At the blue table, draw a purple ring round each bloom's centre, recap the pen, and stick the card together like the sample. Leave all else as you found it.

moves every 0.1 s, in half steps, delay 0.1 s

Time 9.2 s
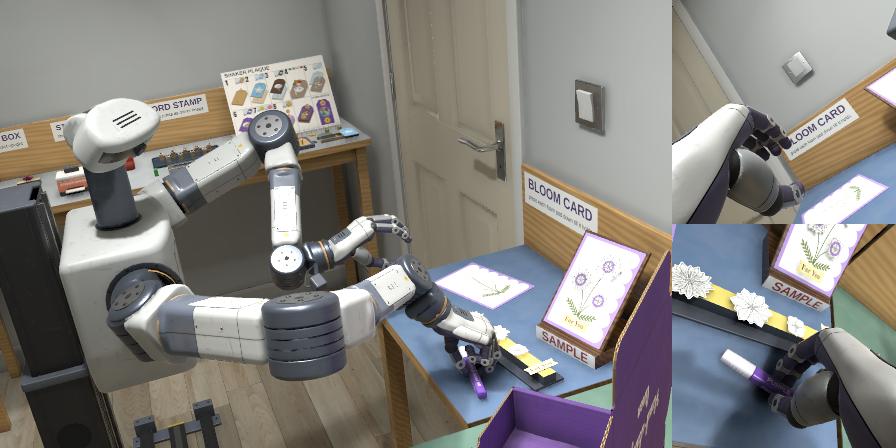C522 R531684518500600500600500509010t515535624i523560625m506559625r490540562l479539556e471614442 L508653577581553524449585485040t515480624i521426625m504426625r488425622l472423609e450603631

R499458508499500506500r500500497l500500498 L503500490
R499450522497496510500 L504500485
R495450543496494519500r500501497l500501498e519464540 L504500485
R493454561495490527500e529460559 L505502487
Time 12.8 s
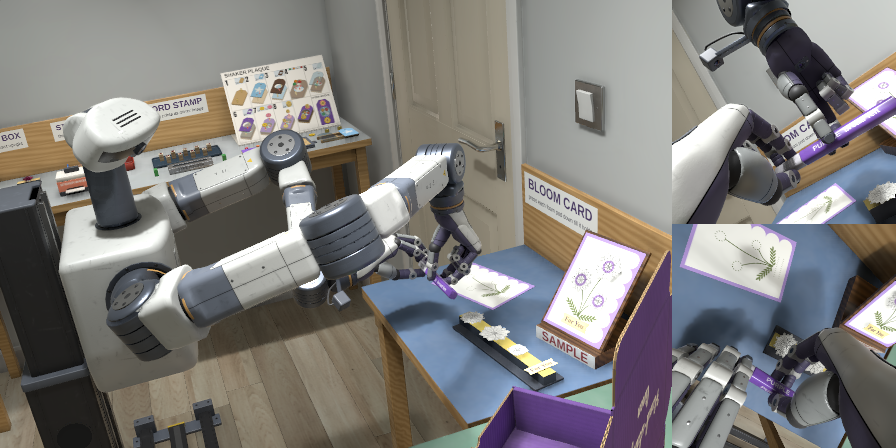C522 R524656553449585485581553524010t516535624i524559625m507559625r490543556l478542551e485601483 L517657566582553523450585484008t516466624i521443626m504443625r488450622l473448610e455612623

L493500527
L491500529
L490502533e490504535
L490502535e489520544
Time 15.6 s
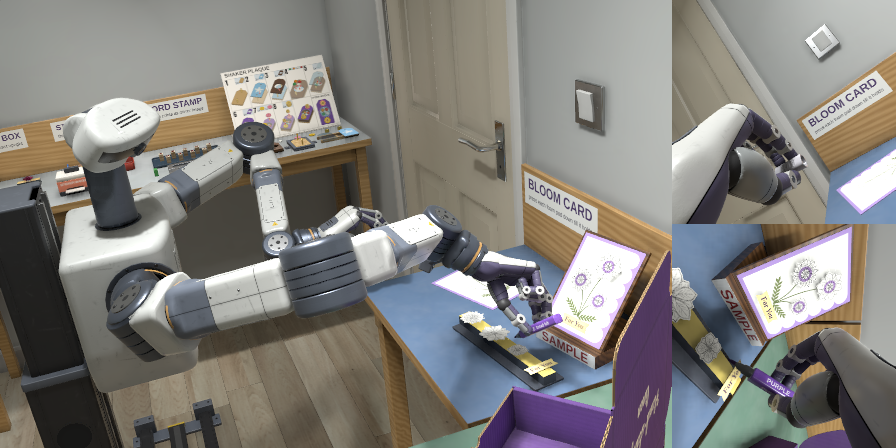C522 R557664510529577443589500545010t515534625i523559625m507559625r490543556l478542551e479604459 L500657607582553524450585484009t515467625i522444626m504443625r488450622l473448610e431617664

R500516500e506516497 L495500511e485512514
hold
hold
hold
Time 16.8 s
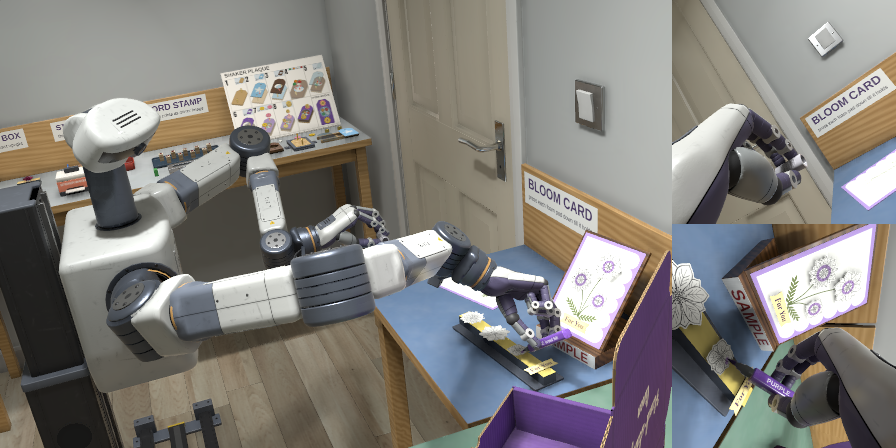C522 R560670512529577443589500545010t515534625i523559625m507559625r490543556l478542551e481608462 L500657608582553524450585484009t516467625i522444626m504443625r488450622l473448610e430618666

R498500514
R493500511
R487500508
R484500504
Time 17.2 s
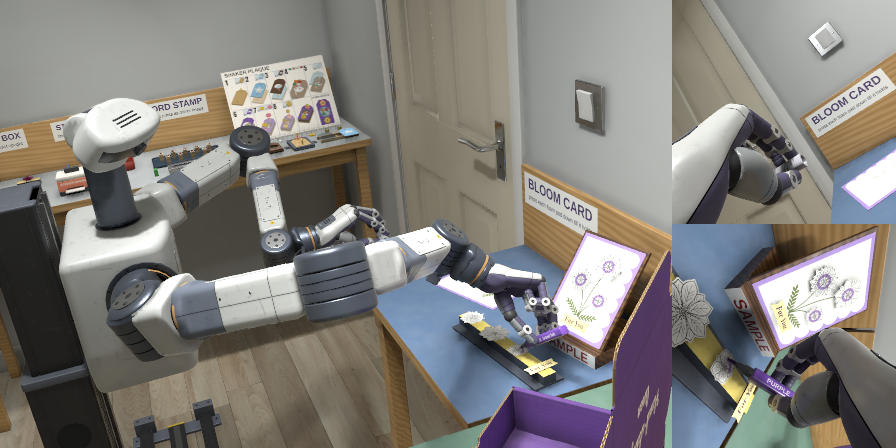C522 R559670514529577443589500545010t515534625i523559625m507559625r490543556l478542551e482608463 L500657608582553524450585484009t516467625i522444626m504443625r488450622l473448610e430618666

R486498498
R485500494
R489500491i499493497m499490495
R492500487
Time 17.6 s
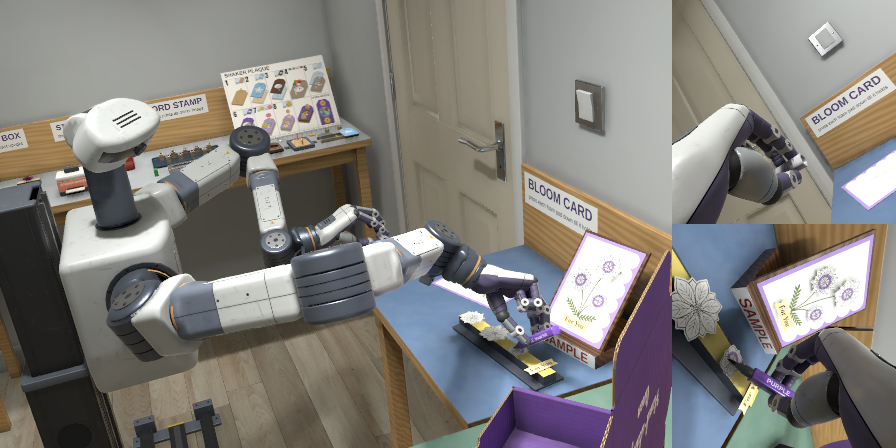C522 R556670514529577443589500545010t515534625i523559625m507559625r490543556l478542551e481607461 L500657608582553524450585484009t516467625i522444626m504443625r488450622l473448610e430618666

R498500484
R502500486
R507500489
R511500491
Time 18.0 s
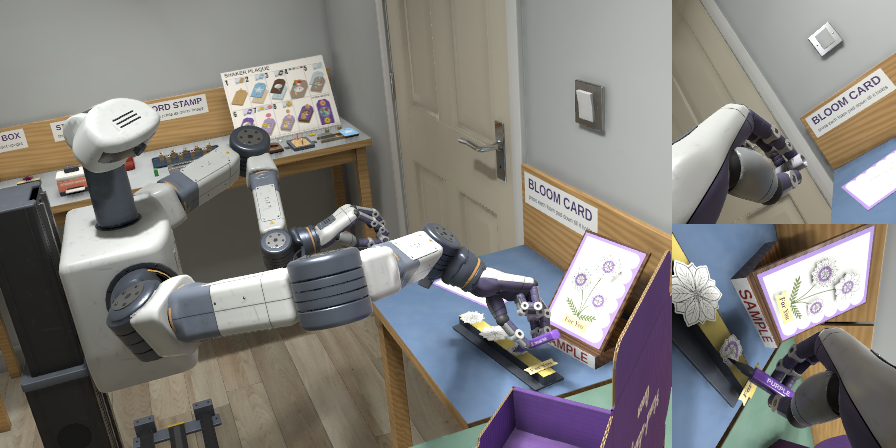C522 R556669511529577443589500545010t515534625i523559625m507559625r490543556l478542551e480608458 L500657608582553524450585484009t516467625i522444626m504443625r488450622l473448610e430618666

R516502496e500496504
R516500500
R515500506
R511498511
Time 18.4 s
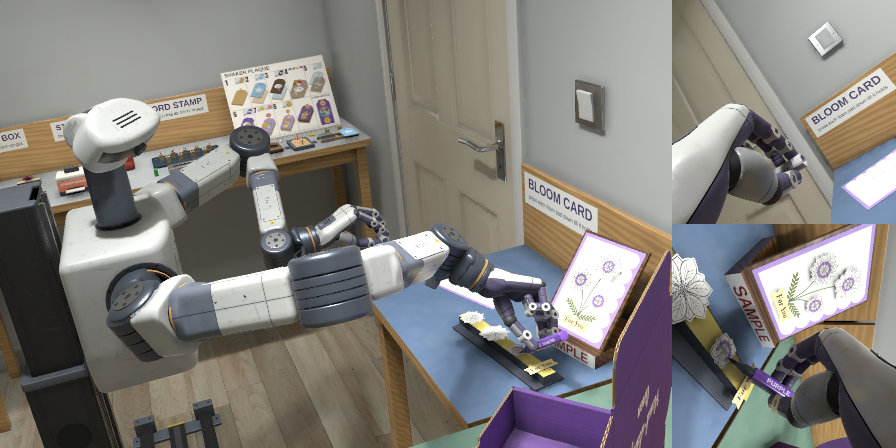C522 R560670510529577443589500545010t515534625i523559625m507559625r490543556l478542551e481607460 L500657608582553524450585484009t516467625i522444626m504443625r488450622l473448610e430618666

R508494513
R502486514 Lt502482494i498514494m500504498
R488480521
R474480535
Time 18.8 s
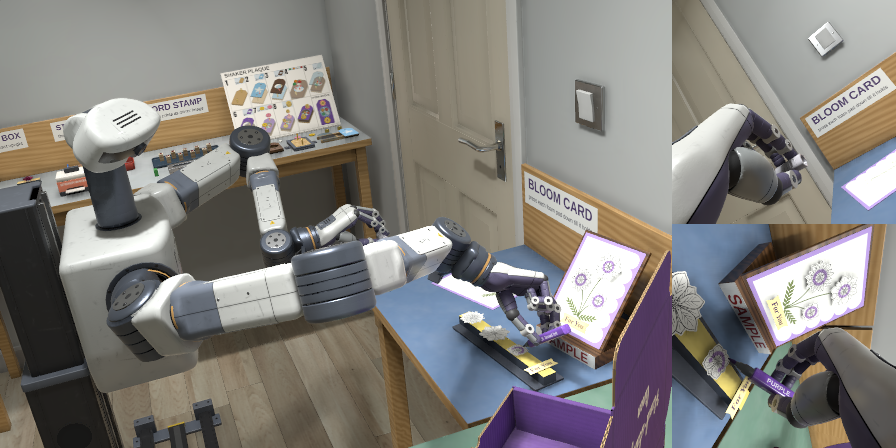C522 R560667514529577443589500545010t515534625i523559625m507559625r490543556l478542551e481607462 L500657608582553524450585484009t516467625i522444626m504443625r488450622l473448610e430618666

R454490558e508484531
R444500571e511484543
R460502551
hold
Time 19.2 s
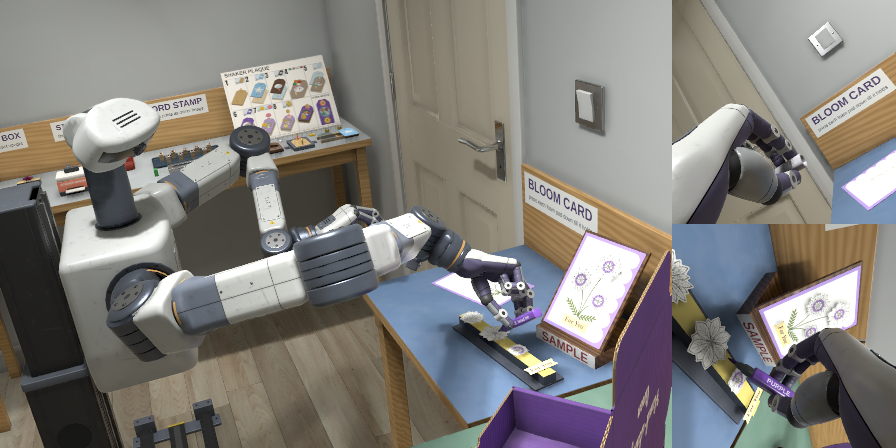C522 R550666526529576443589500545010t515534625i523559625m507559625r490543556l478542551e483604469 L500657609582553524450585484009t516467625i521444626m504443625r488450622l473448610e430618666

hold
R502502498
hold
hold
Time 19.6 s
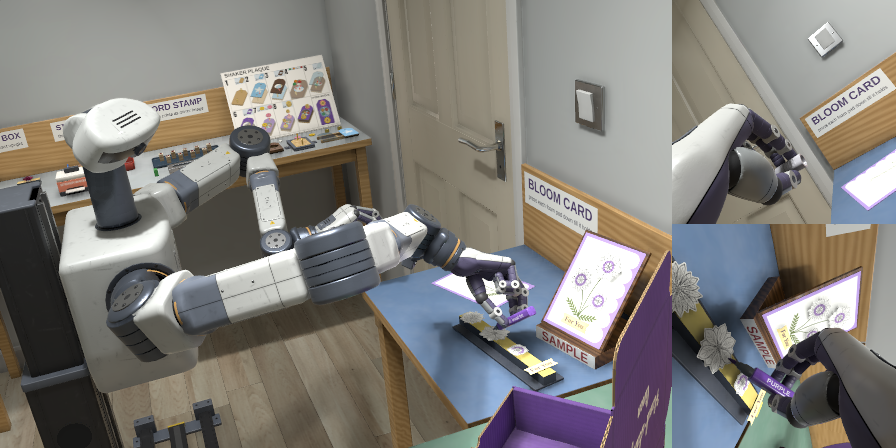C522 R550666526529577443589500545010t515534625i523559625m507559625r490543556l478542551e483604469 L500657608582553524450585484009t516467625i521444626m504443625r488450622l473448610e430618666

R500500502 L500500502
R500500502 L500500502
hold
Ri500494498
hold
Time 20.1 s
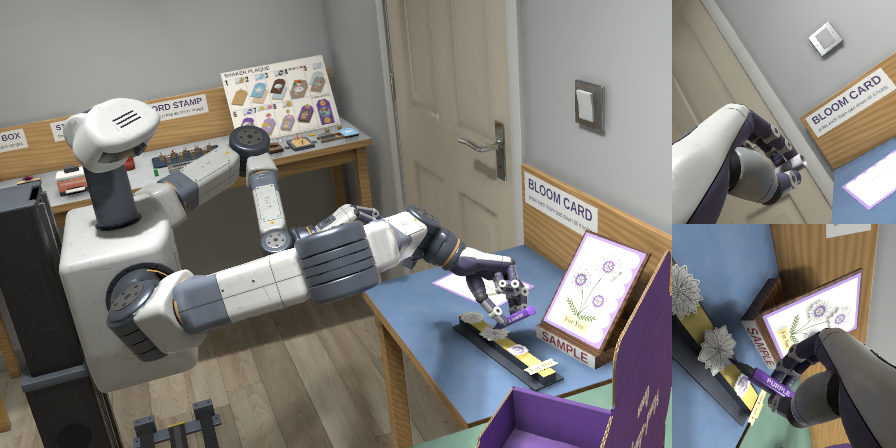C522 R550666526529577443589500545010t515534625i524559625m507559625r490543556l478542551e483604469 L500657609582553524450585484009t516467625i521444626m504443625r488450622l473448610e429618667

hold
R502508498
R506518497
R510520499
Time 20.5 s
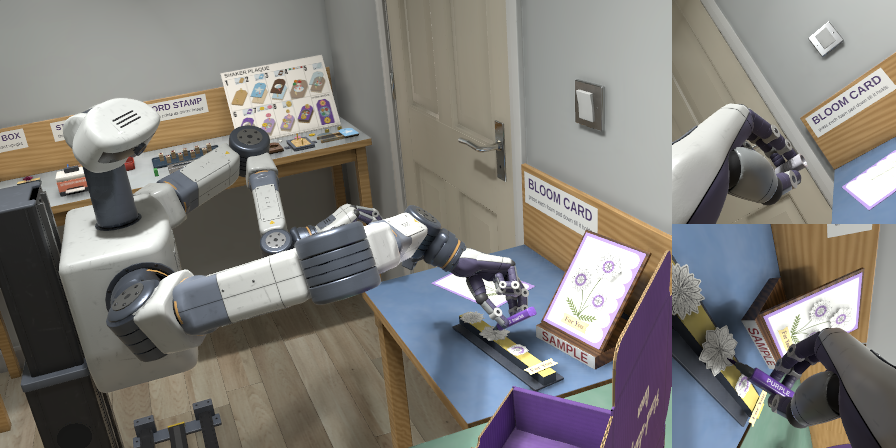C522 R551668526529577443589500545010t515534625i525559625m507559625r490543556l478542551e484605469 L500657609582553524450585484009t516467625i521444626m504443625r488450622l473448610e429618667

R512514501
R511508505
R509502509
R508500513
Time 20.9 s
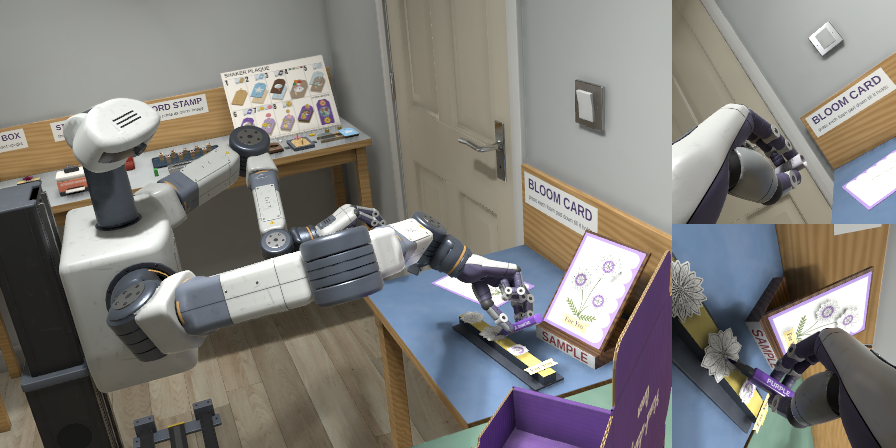C522 R553670527529577443589500545010t515534625i525559625m507559625r490543556l478542551e485606471 L500657609582553524450585484009t516467625i521444626m504443625r488450622l473448610e429618667

R504500516
R498500514
R491500513
R487500508
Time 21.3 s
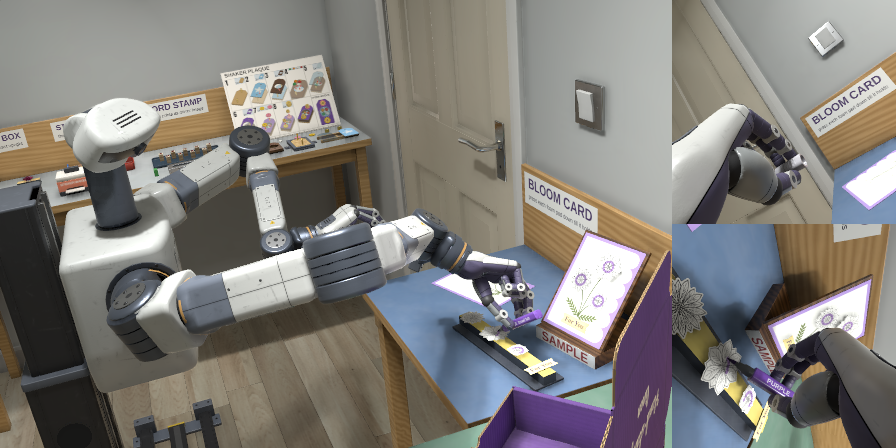C522 R553670530529577443589500545010t515534625i525559625m507559625r490543556l478542551e485606473 L500657609582553524450585484009t516467625i521444626m504443625r488450622l473448610e429618667

R484500504
R486500498
R487500493
R489500489
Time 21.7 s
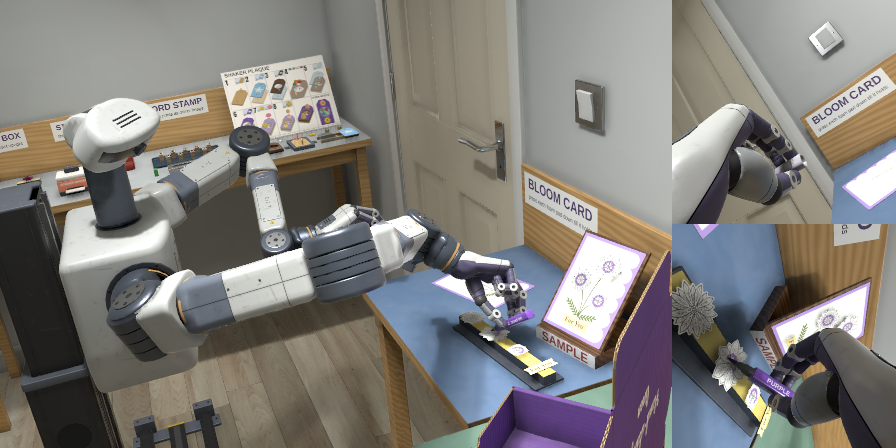C522 R550670530529577443589500545010t515534625i525559625m507559625r490543556l478542551e485606472 L500657609582553524450585484009t516467625i521444626m504443625r488450622l473448610e429618667

R490500487e495492491
R496500486
R502500486
R509500487
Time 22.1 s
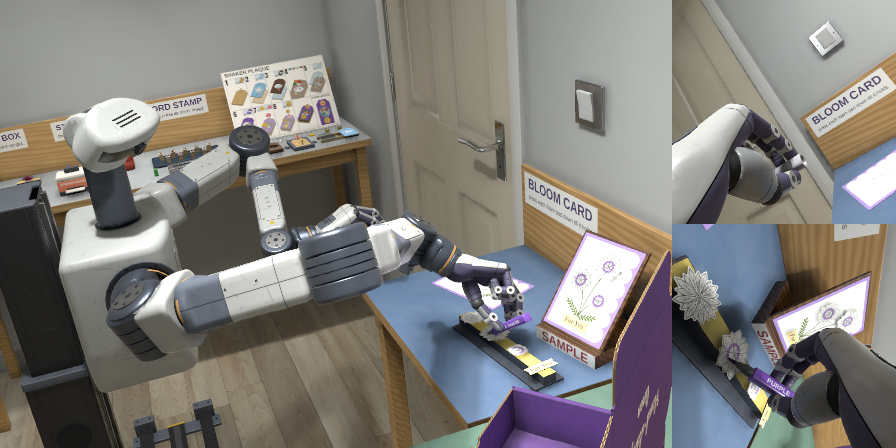C522 R549670527529577443589500545010t515534625i525559625m507559625r490543556l478542551e484605470 L500657609582553524450585484009t516467625i521444626m504443625r488450622l473448610e429618667

R513500490
R516500496
R516500502
R515500506
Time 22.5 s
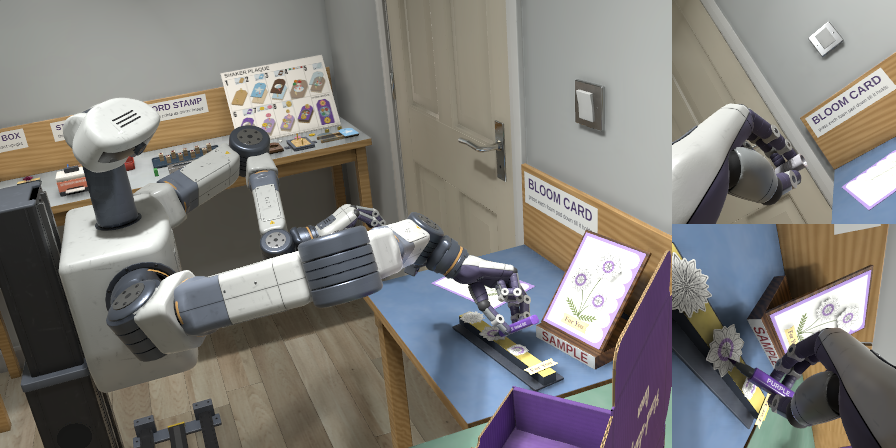C522 R552670526529577443589500545010t515534625i525559625m507559625r490543556l478542551e484606470 L500657609582553524450585484009t516467625i521444626m504443625r488450622l473448610e429618667

R511498511
R506494513
R503488512
R502482504
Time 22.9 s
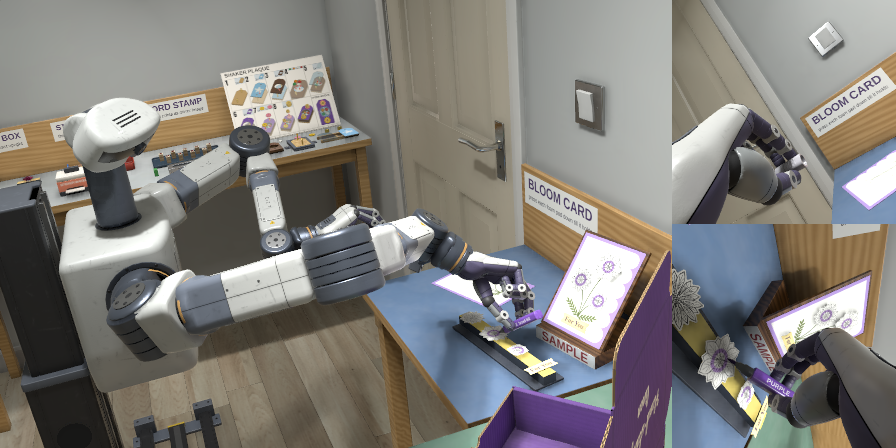C522 R553669528529577443589500545010t515534625i525559625m507559625r490543556l478542551e485606472 L500657609582553524450585484009t516467625i521444626m504443625r488450622l473448610e429618667

R503480490
R509486453e486492463
R513496418e477498438
R514504414
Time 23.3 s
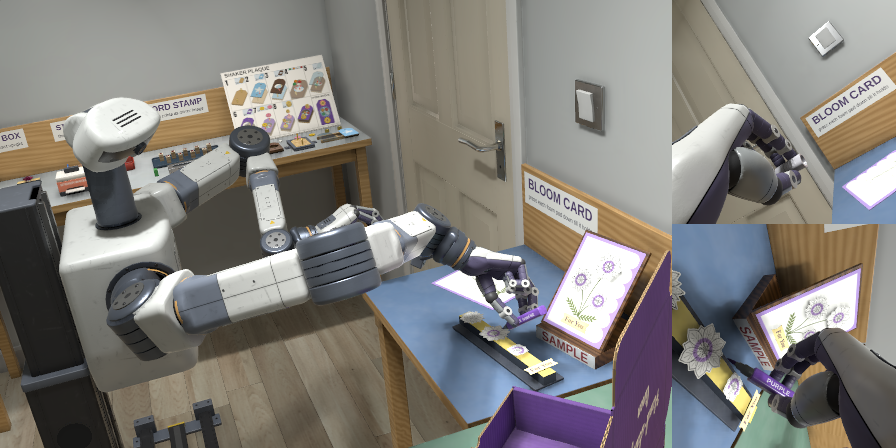C522 R555666519529577443589500545010t515534625i525559625m507559625r490543556l478542551e482604465 L500657609582553524450585484009t516467625i521444626m504443625r488450622l473448610e429618667

R510504434
R506504467
hold
R500500500
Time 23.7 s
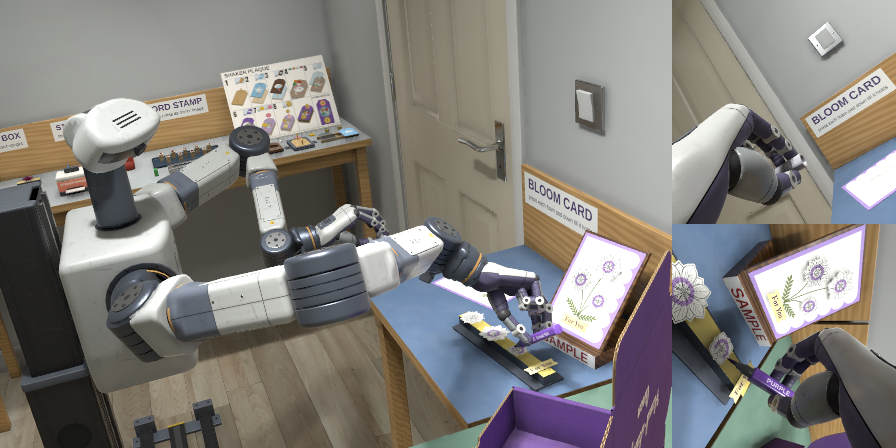C522 R556667511529577443589500545010t515534625i525559625m507559625r490543556l478542551e479606458 L500657609582553524450585484009t516467625i521444626m504443625r488450622l473448610e429618667

hold
hold
hold
hold
R500498498 L500500498
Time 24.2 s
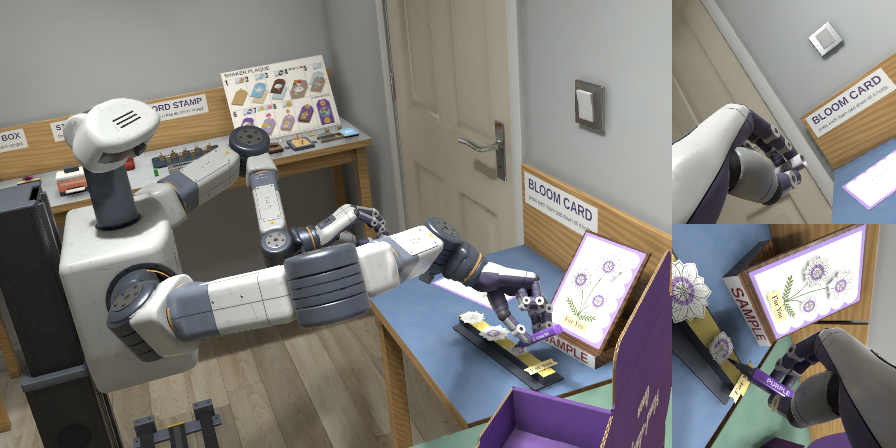C522 R556667510529577443589500545010t515534625i525559625m507559625r490543556l478542551e479606458 L500657609582553524450585484009t516467625i521444626m504443625r488450622l473448610e429618667

hold
hold
hold
R516504516
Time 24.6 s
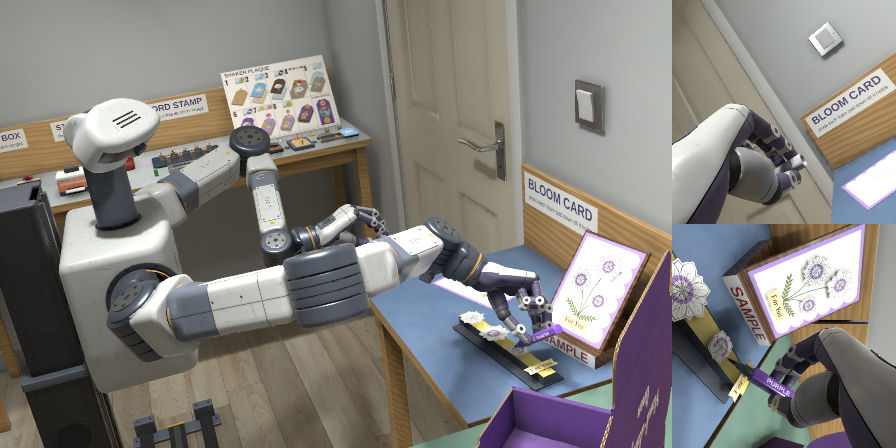C522 R556666510529577443589500545010t515534625i525559625m507559625r490543556l478542551e479606458 L500657608582553524450585484009t516467625i521444626m504443625r488450622l473448610e430619666

R527508527t502517494m499490495
R519512524
R503510512
R494510503
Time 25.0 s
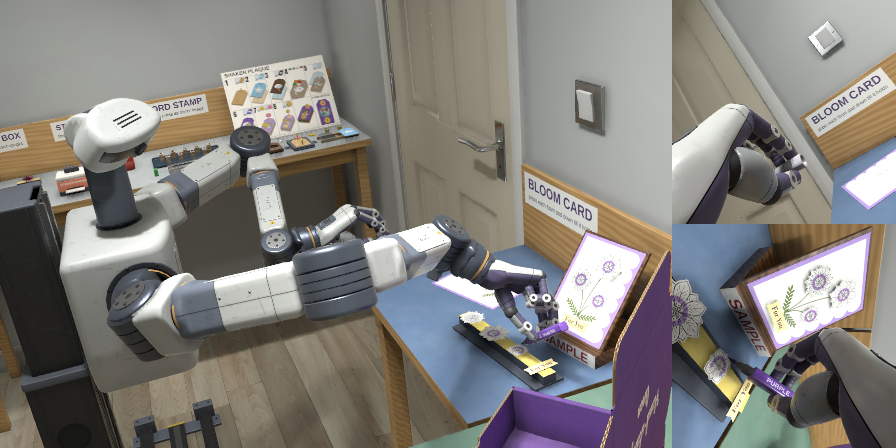C522 R560669514529577443589500545010t516534625i525559625m506559625r490543556l478542551e482607463 L500657609582553524450585484009t516467625i521444626m504443625r488450622l473448610e430619666

R490510499
R488508497
R487502495
R487500491
